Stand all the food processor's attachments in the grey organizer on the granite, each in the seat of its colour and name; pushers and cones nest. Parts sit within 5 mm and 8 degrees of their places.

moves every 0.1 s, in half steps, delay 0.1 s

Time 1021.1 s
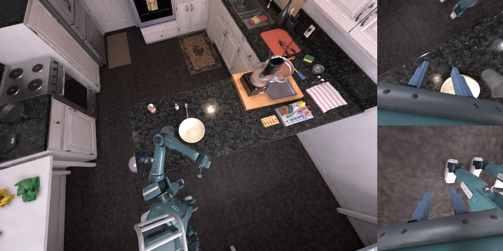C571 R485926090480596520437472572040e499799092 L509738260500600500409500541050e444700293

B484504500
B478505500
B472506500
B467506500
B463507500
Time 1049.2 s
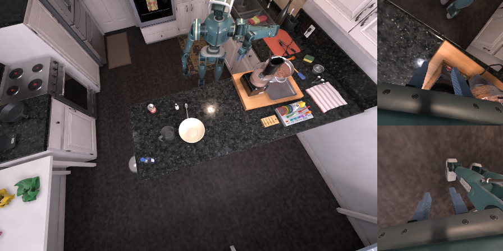C571 R480926605527596508594472519040e474799591 L616738501500600500581500559050e677700541

B490510564
B490509559
B491508553
B492507546
B494507539
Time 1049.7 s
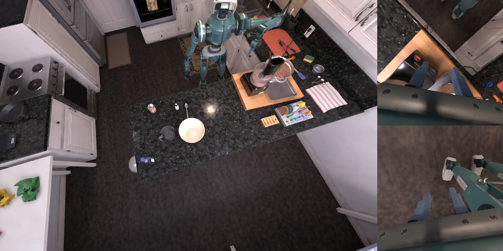C571 R486926591524596514587472540040e484799577 L642738521500600500565500576050e692700574

B495506532
B496504525
B497502518
B499501510
hold
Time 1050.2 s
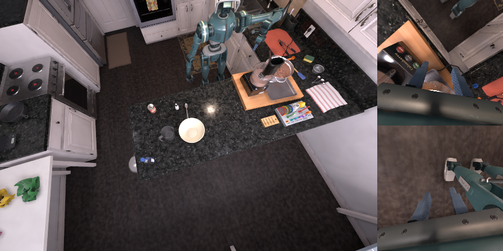C571 R490926585523596516582472550040e490799570 L654738534500600500556500583050e697700592

hold
hold
hold
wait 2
B500501500
B500505499
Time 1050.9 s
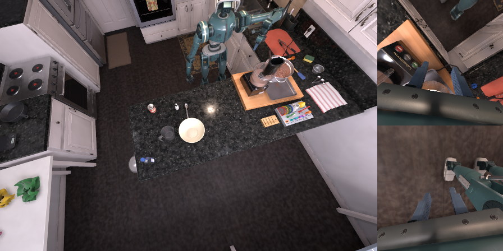C571 R491926585523596516582472550040e490799570 L654738533500600500556500583050e697700592

B499511499
B498518498
B498523498
B498528497
B498532497
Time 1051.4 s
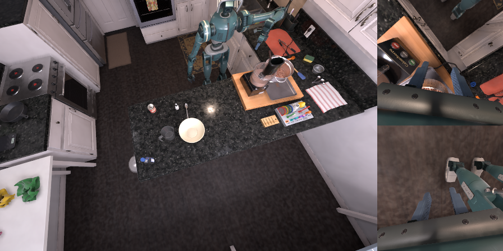C571 R498926588523596516582472550040e499799575 L661738536500600500556500583050e706700594

B498534496
B498536496
B497536496
B497536496
B498534496
